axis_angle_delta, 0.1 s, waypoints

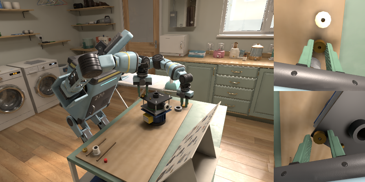R 456 -19 200, 0 0 -100, 89 45 0, 34. L 634 275 28, 0 1 -100, 97 -25 0, 25. Base. Camera 931 -845 633, -49 78 -39, 86 52 -5

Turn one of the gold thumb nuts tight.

right position: 0.0 0.0 0.1; rotation: -0.71 -0.19 0.68 0.9; gripper: 3.6
left position: 0.0 -0.1 0.1; rotation: -0.08 -0.97 -0.24 0.1; gripper: 1.1
base: 0.0 0.0 0.0
